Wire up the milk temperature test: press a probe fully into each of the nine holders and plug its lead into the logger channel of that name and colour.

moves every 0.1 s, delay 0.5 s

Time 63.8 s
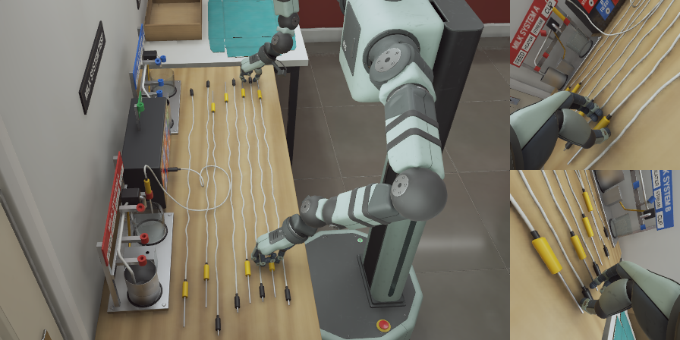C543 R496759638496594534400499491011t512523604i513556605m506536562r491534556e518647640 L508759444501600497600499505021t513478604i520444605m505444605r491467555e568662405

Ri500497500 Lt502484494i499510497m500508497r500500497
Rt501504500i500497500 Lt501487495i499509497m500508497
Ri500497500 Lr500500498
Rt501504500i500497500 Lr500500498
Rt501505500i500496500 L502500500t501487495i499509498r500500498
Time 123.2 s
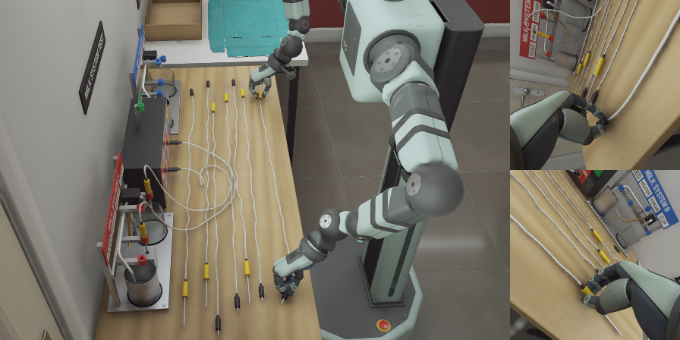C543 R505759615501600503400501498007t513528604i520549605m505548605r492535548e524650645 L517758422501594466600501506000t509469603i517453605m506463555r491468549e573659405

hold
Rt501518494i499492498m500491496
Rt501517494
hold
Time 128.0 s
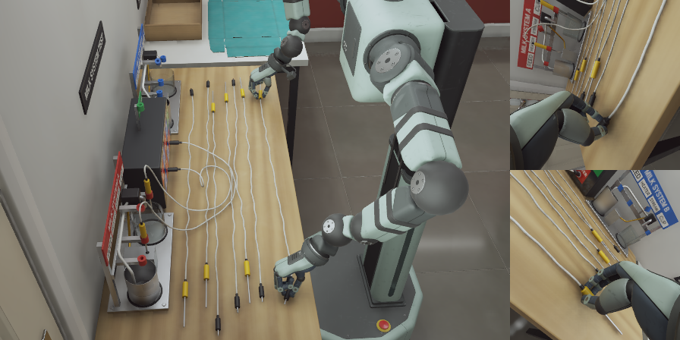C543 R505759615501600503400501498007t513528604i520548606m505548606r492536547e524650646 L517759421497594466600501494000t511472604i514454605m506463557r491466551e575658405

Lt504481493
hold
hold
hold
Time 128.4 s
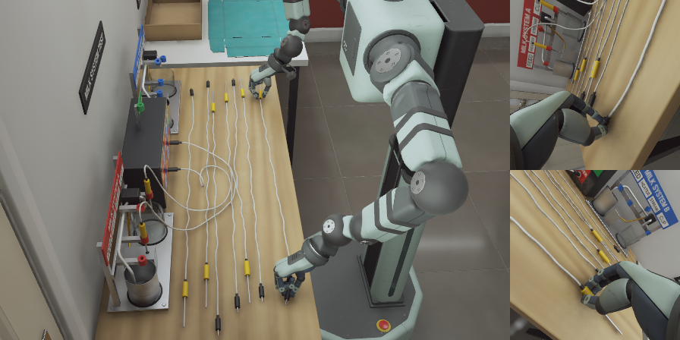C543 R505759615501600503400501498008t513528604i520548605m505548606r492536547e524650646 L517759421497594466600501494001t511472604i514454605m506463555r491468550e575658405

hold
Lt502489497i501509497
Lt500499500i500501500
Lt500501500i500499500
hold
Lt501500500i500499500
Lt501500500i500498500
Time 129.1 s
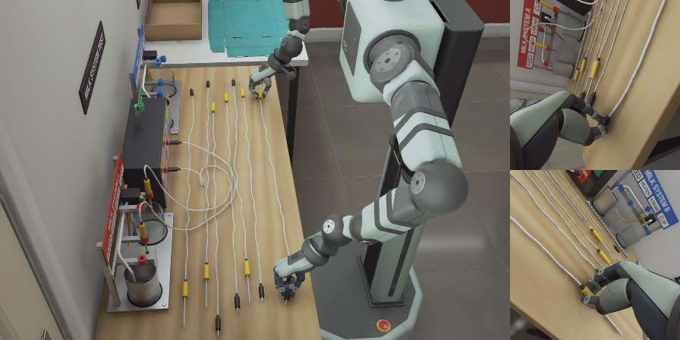C543 R505759615501600503400501498008t513528604i520549605m505548606r492536547e524650646 L517759421497594466600501494001t511472604i514454605m506463555r491468549e575658405

Lt501504499i500495500
Lt501505499i499491500m500501502r500499503
Lt502505500i499489501m500502503r500499504
Lt501502501i498490501m500500506
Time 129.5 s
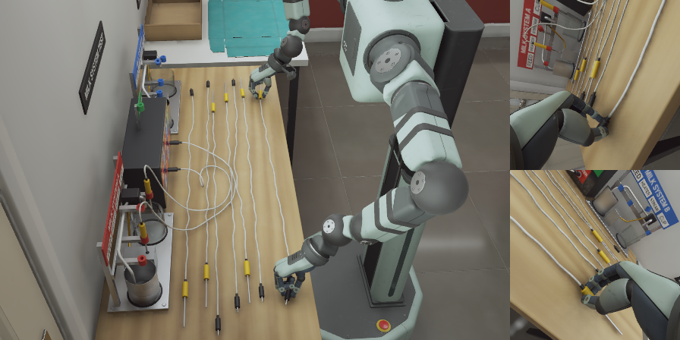C543 R505759615501600503400501498008t513528604i520549605m505548606r492536547e524650646 L517759421497594466600501494003t511474604i514453605m506463555r491468549e575658405

Lt501499501i498492501r500499503
Lt501495500i500502500r500499502
L501491496t502488497i502513497m500499500r500499500
L501471489t502482494i503520494m500500497r500500498
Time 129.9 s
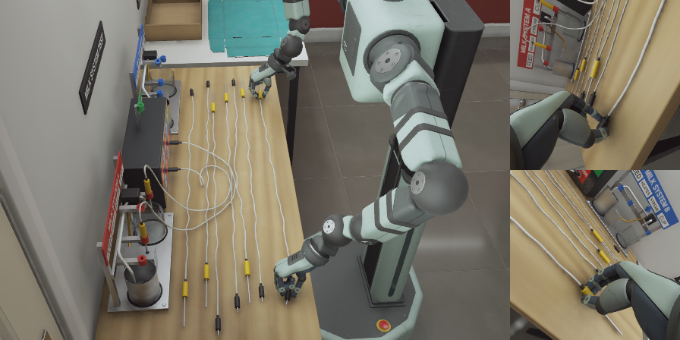C543 R505759615501600503400501498008t513528604i520549605m505548606r492536547e524650646 L517759421497594466600501494007t511477604i514450604m506464555r491468550e575658405

L501461484t500503501i499499501m499500501r500500501
L503469483
L502483487i498489503m500500502
L501493493t500505501m500500501
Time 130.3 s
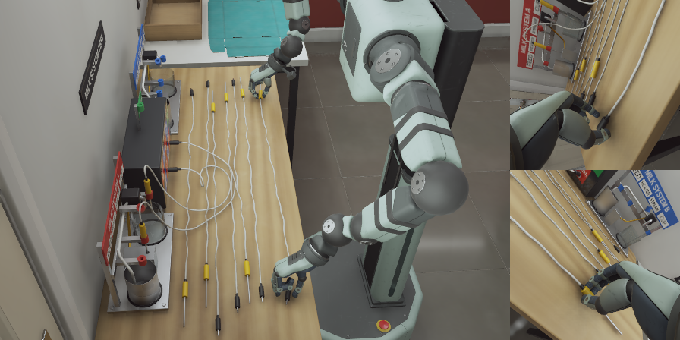C543 R505759615501600503400501498008t513528604i520549605m505548606r492536547e524650646 L517759421497594466600501494014t512478604i512440605m506464561r491467554e575658405

L500497497m500500501
hold
hold
hold
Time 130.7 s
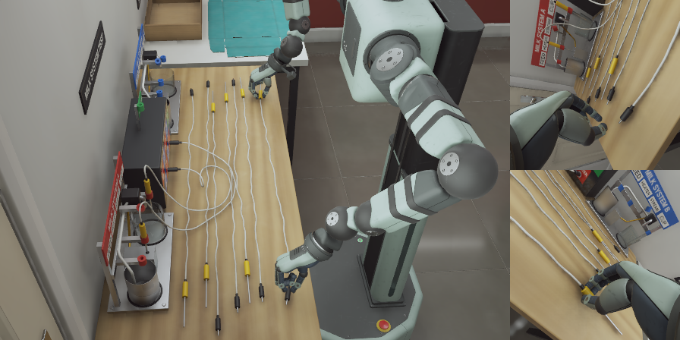C543 R505759615501600503400501498008t513528604i520549605m505548606r492536547e524650646 L518746415497594466600501494004t513472604i513448605m505464561r491467555e585648405

L501510508500503500500
L500521516500506500500
L500527518500507500500
L501527516499506500500
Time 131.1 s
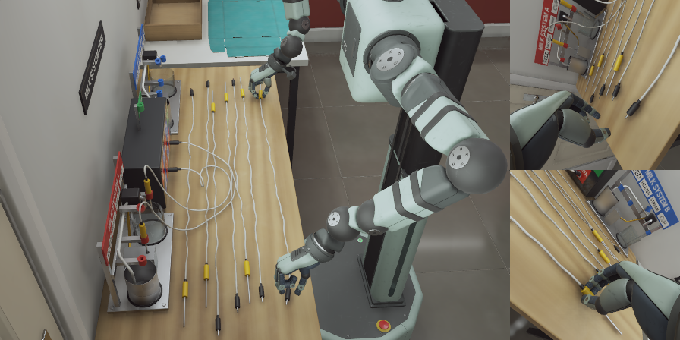C543 R505759615501600503400501498008t513528604i520549605m505548606r492536547e524650645 L518744413497594466600501494011t513477605i512444605m505464562r491467555e587646406

L501522512500504500500
L501514507500502501500
L501507503
hold
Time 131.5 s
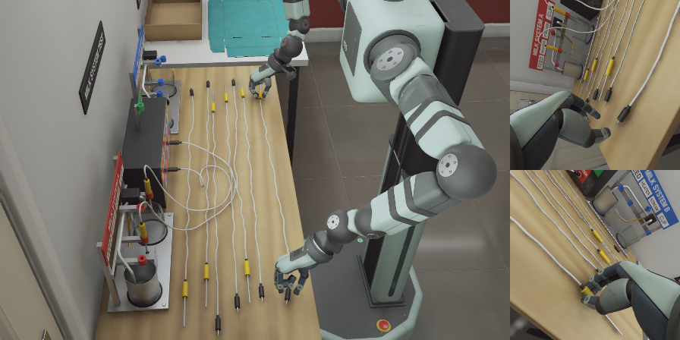C543 R505759615501600503400501498008t513528604i520549605m505548606r492536547e524650645 L518750417495594466599501488011t513477605i512444605m505464563r491467555e584649405

hold
hold
Lt501496500i500503500
Lt501495500i500504500
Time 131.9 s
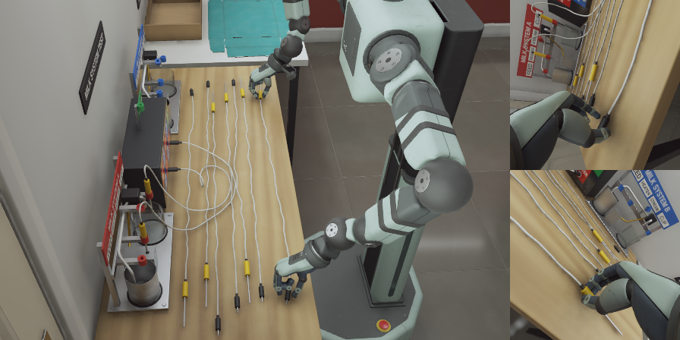C543 R505759615501600503400501498008t513528604i520549605m505548606r492536547e524650646 L518759421493594467599501483011t512477604i512444605m505464563r491467555e577656404

Li500504500
L500500499500500500500t501494500i500505500
Lt501494500i500505500
Lt501494500i500505500
Lt502494500i501505500
Lt502495499i501504499
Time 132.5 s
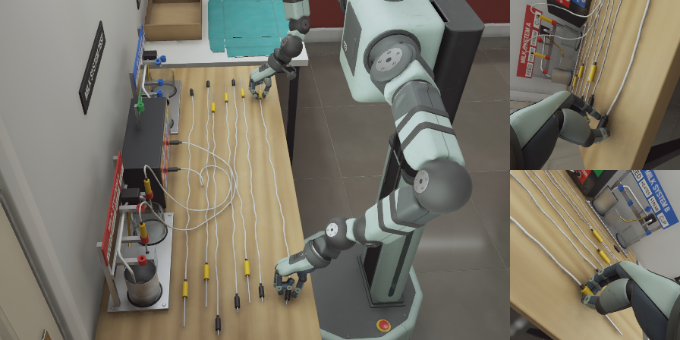C543 R505759615501600503400501498008t513528604i520549605m505548606r492536547e524650645 L518759422493594466599501483008t511476605i513446605m505464563r491467555e576657404

Lt503488496i502511496m500500498r500499498
Lt503481492i503517492m500500497r500500497
Lt503480492i503519492
Lt503479492m500500497r500500498
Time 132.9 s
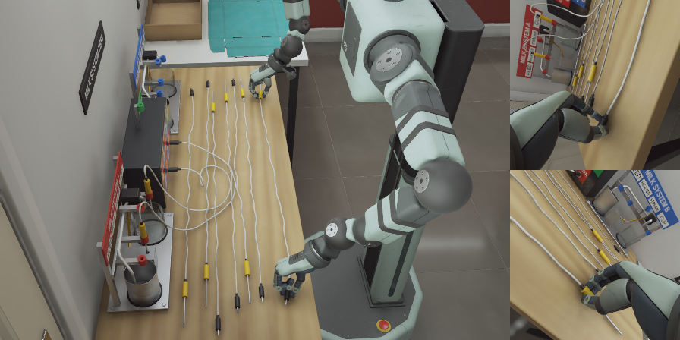C543 R505759615501600503400501498008t513528604i520549605m505548606r492536547e524650645 L518759422493594466599501483003t511472605i513450606m505464563r491467555e576657404

Lt503480492i503519492m500500497r500500498
Lr500500498
Lm500500497r500500498
hold
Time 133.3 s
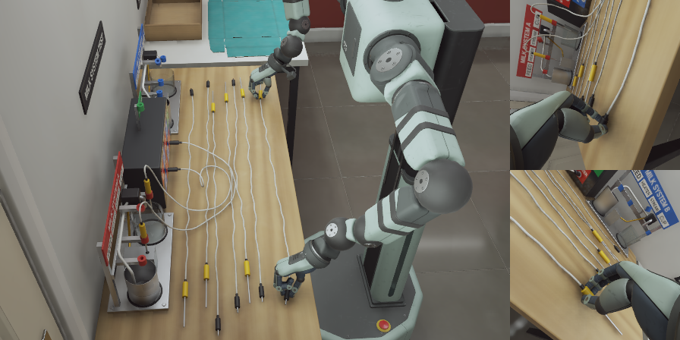C543 R505759615501600503400501498008t513528604i520549605m505548606r492536547e524650645 L518759421493594466599501483000t512470605i513452605m505464561r491466553e576657404

Lt506481493m500500497r500499498
Li501514494r500502499
hold
hold
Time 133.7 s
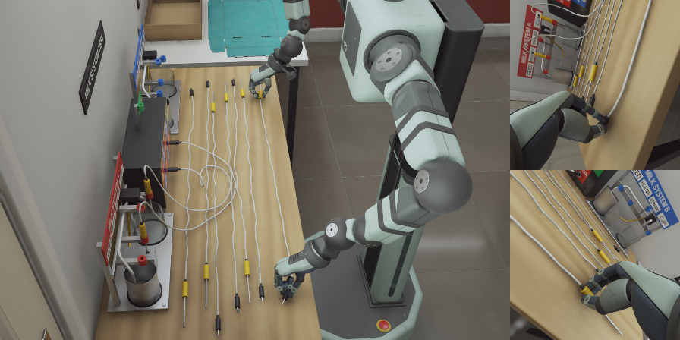C543 R505759615501600503400501498008t513528604i520549605m505548606r492536547e524650645 L517758421493594466599501483000t510469604i515452606m505463557r491466551e576657404

hold
hold
Li500511496
hold
hold
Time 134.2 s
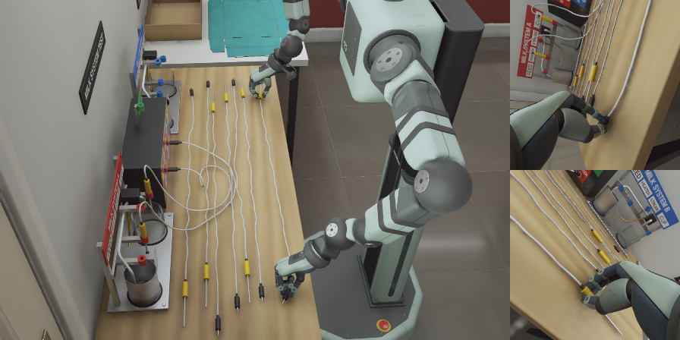C543 R505759615501600503400501498008t513528604i520549605m505548606r492536547e524650645 L517758421493594466599501483000t510469604i515452606m505463554r491468549e576657404

hold
hold
R497488499498500501500 L496489501500501500500
R493474497496501502500 L492477502500503500500
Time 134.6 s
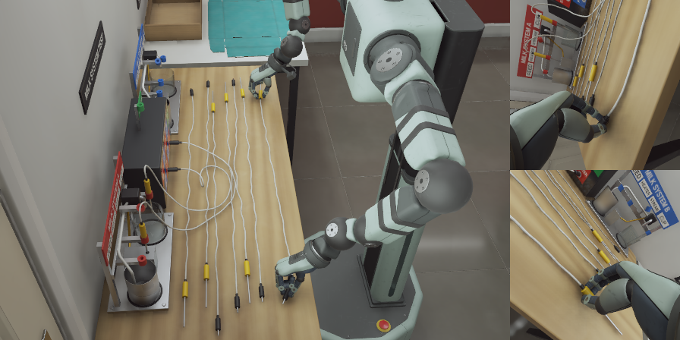C543 R505759615501600503400501498008t513528604i520549605m505548606r492536547e524650645 L518758422493594466599501483000t511469604i515451606m505463554r491468549e576657404

R489461495494503503500 L489465504500505500500
R487453494492505504500 L488459507500507500500
R484454492489506506500 L485459514500510500500i502515495e514481503
R481460491486506507500 L483464520500513500500i502514495
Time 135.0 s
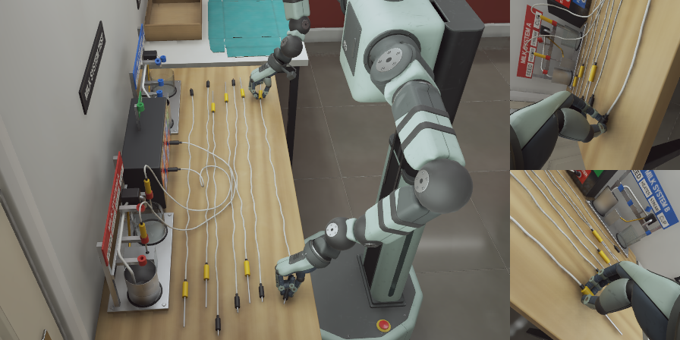C543 R505758615501600502400501498008t513528604i520549605m505548606r492536547e524650645 L518758422493594466598501482000t511468604i514450606m505463554r491468549e576657404

R479468492485507508500 L483472526500515500500t503484494i502513496
R479474492485508508500 L483480530500516500500i501513496
R480476492485508508500 L483484532500516500500
R481477492485507508500 L484485532500516500500
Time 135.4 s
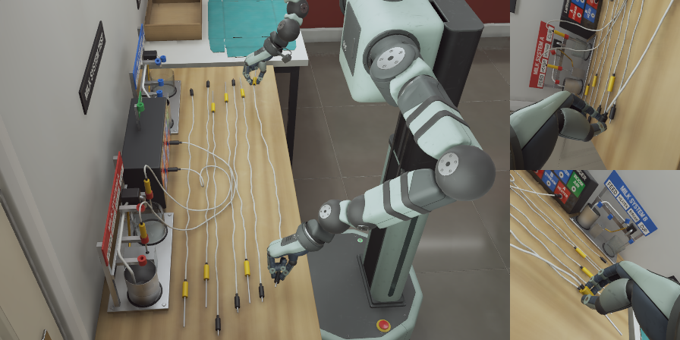C543 R499741612495600492400496503008t513528604i520549605m505548606r492536547e526635645 L512743424490594467597501474000t512467604i514448606m505463554r491468549e584650405

R481477491485507508500 L485485532500516500500
R480477491485507509500 L485485532501517500500
R480477491485507509500 L484485532501517500500
R481478491484508508500 L483486532500516500500
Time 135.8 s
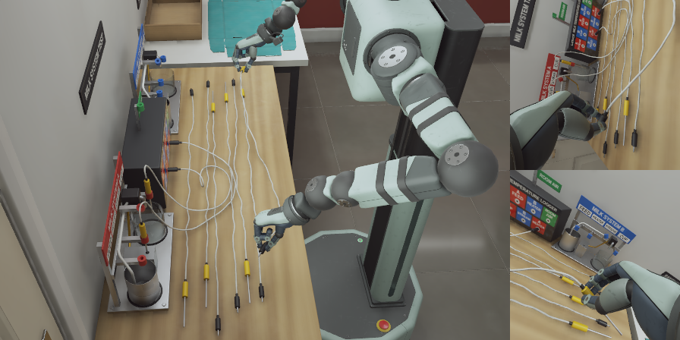C543 R489728608482594472402486516008t513528604i520549605m505548606r492536547e529626644 L504732436483594470588501453000t512466604i514447607m505463554r491468549e584647405

R480480490484508508500 L483489533500516500500
R480481488485508508500 L481493534500516500500e465516504
R480484487485507508500i499494498 L479500535500516500500
R480485485485507509500 L478509536500516500500
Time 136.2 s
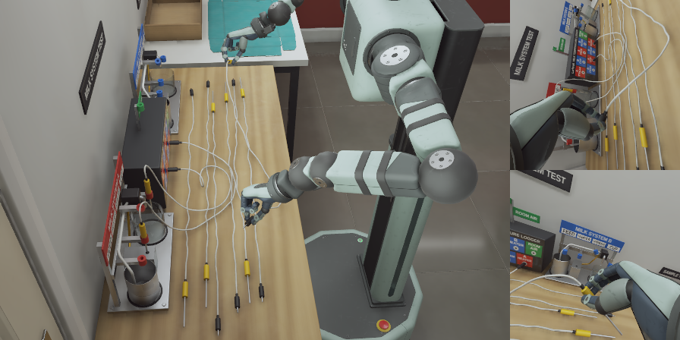C543 R480718603467583454407480531008t513528604i520549605m505548606r492536547e533626646 L497726449476594475574501433000t512465604i513447607m505464554r491468549e577651404

R480485486485508509500 L476513536500515500500
R480485486485508508500 L476516536500514500500
R479486485485507508500 L477517535500513501500
R479485483485507509500 L477518535500513501500e463518523
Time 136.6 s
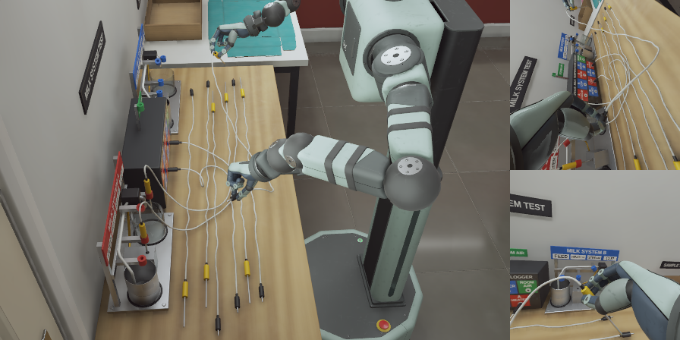C543 R470709598452566442414478546008t513528604i520549605m505548606r492536547e535631649 L488722464471594481556500417000t512465604i513447607m505464554r491468549e563656405

R479485483485507509500 L476518534500513500500e464519527
R479486483485507509500e473524481 L476520532500513500500e466517529
R476490483485507508500e478530481 L477523529500511501500e469516530
R473494483485507508500e478532479 L477527526500509501500e473515531
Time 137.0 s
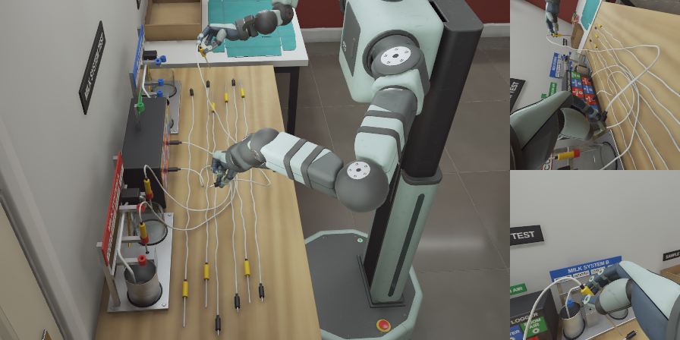C543 R460702592438545436423481560008t513528604i520549605m505548606r492536547e533643650 L477728480468594488536500407000t512465604i513447607m505464554r491468549e545663411

R471500483486506507500e480531476 L480527520500507500500e478514529
R471506486489505506500e485531478 L483525513500505500500
R477507490493504504500e491524484 L489518508500503501500
R486505493496503502500e496517490 L494511505
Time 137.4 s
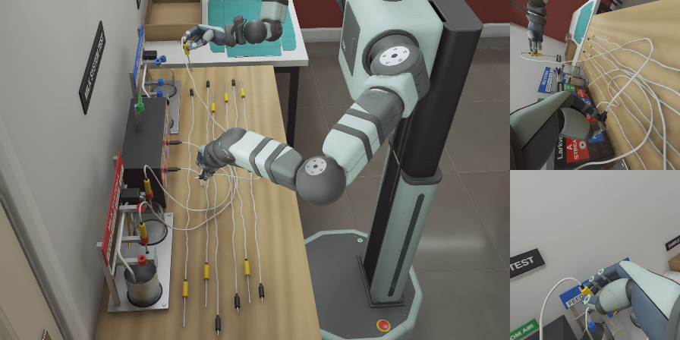C543 R450696585427522435432487572008t513528604i520549605m505548606r492536547e521651643 L466737494467594494517500401000t512465604i513447607m505464554r491468549e529671422

R495501496 L498505503
R500500499 L500501501500500500500
hold
hold
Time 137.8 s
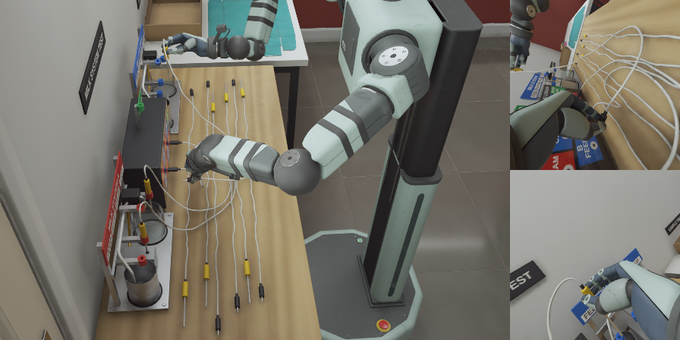C543 R436697579420504439439495579008t513528604i520549605m505548606r492536547e513665634 L457749502466594497508500400000t512465604i513447607m505464554r491468549e520677434

hold
R501499499
hold
R502498499
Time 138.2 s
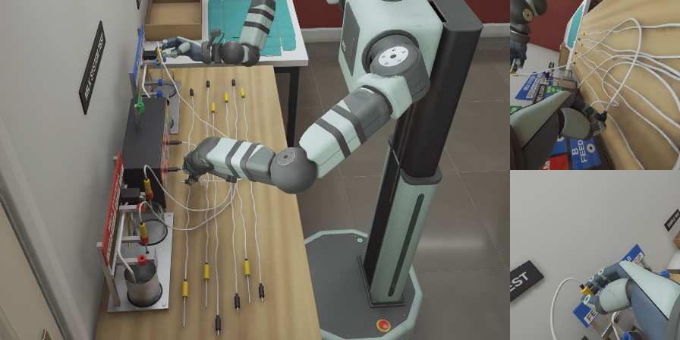C543 R434698578419501441441496581008t513528604i520549605m505548606r492536547e512669631 L456751503466594497507500400000t512465604i513447607m505464554r491468549e518678437

hold
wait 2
R498507501 L490500496500501500500
R495514502499500499500 L480500493500501501500
R495514502 L482500495
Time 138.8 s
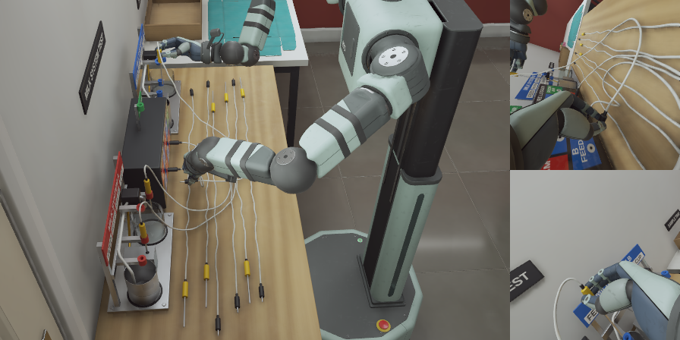C543 R433697578419501441441496581008t513528604i520549605m505548606r492536547e512669631 L456751503466594497507500400000t512465604i513447607m505464554r491468549e518678437

R496509501500500499500 L490500498
R498507500 L493499498
R499505500 L494498499
R500505499 L495499499
R501504499 L497500499
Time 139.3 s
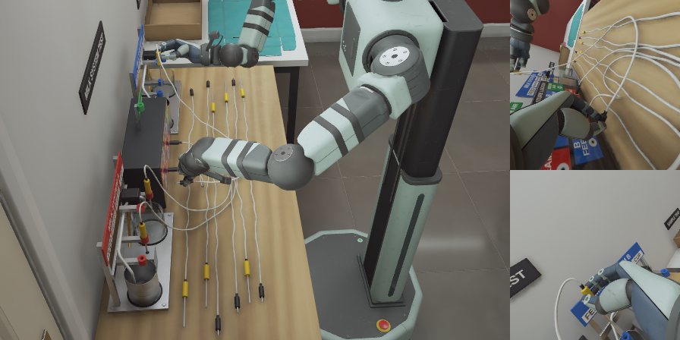C543 R432700578419502441441497581008t513528604i520549605m505548606r492536547e511670631 L451751502465594498506500400000t512465604i513447607m505464554r491468549e516677439

hold
hold
hold
R501500499 L499499499
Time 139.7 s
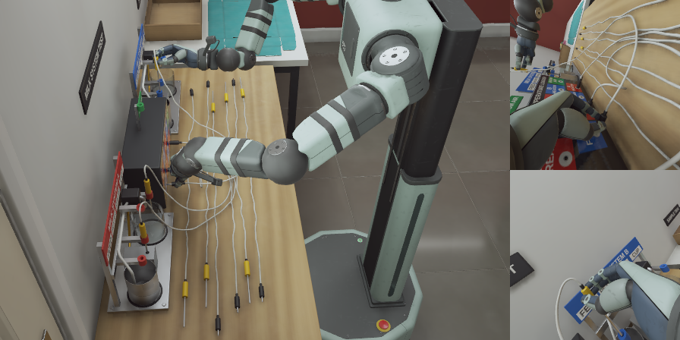C543 R430704579419502441441497581008t513528604i520549605m505548606r492536547e511671629 L447751501465594498506500400000t512465604i513447607m505464554r491468549e514677442

R501507500 L498498498
R502513500 L496498497
R502515499 L495498497
R501515499 L494497497500500501500
R501511499 L496498498
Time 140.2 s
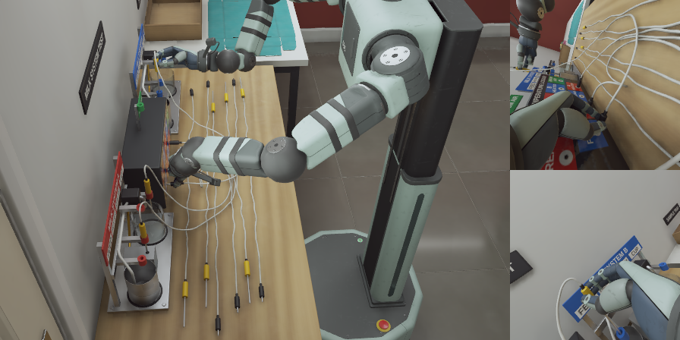C543 R430706578419502441441497581008t513528604i520549605m505548606r492536547e511672629 L446751501465594498506500400000t513465604i513447607m505464554r491468549e513677443

R502507499 L497499499
Le496495503
L497500500
L497499500
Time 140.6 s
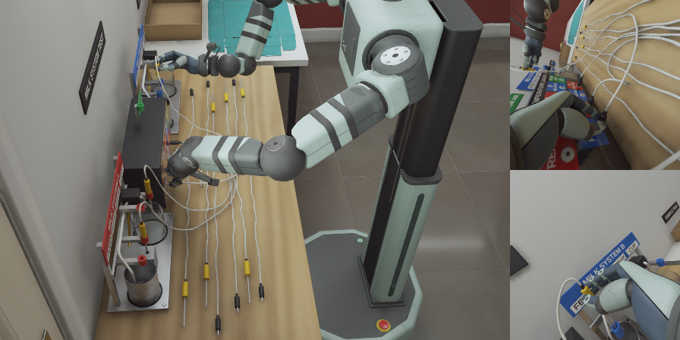C543 R430710579419502441441497581008t513528604i520549605m505548606r492536547e511675627 L445751501466594498506500400000t513465604i513447607m505464554r491468549e513676444

hold
Rt500516494m499490495
hold
Rt500512496i499494498m500492497 Lt500489496i501511497
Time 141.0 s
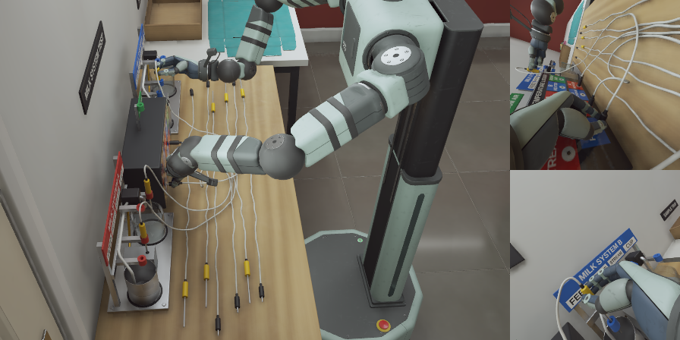C543 R430713578419502441441497581008t513529604i520550606m505549606r492536547e510677625 L445751501465594498505500400000t514465604i513447607m505464554r491468549e512675444

R501500500t500504499i500498500m500497499 L500499499t500496499i500504499
R501498500t501500500i500501500m501500500 L502499500t500501500i500499500
Rt500499500m500501500 L503499500
Ri500501500 L505500501t500501500i500499500
Rt500499500i500501500m500501500 L510501502i500499500
